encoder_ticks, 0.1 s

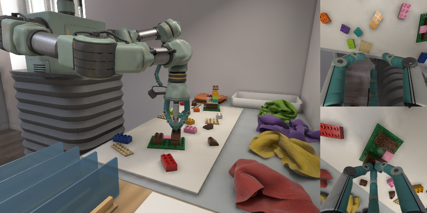R joints 79 9 -85 87 -138 114 109, 497 18 85, 0 -1 -100, -34 94 0, 5, tips 0 -11 147, 10 6 146, -8 5 147. L joints 114 59 -109 136 -111 99 -7, 349 259 190, 0 0 -100, 64 -77 0, 47, tips 0 32 146, 27 -16 146, -27 -16 147. Torso joints 358. Base. Camera 758 -608 317, -45 86 -24, 89 46 0
2949,2152,1082,3032,474,3340,3291,5,0,-11,147,10,6,146,-8,5,147,3344,2717,806,3590,787,3176,1971,47,0,32,146,27,-16,146,-27,-16,147,358,0,0,2048

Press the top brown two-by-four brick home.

2945,2152,1080,3033,471,3337,3293,0,0,-6,147,6,3,147,-4,2,147,3344,2717,806,3590,787,3176,1970,47,0,32,146,27,-16,146,-27,-15,147,358,0,0,2048
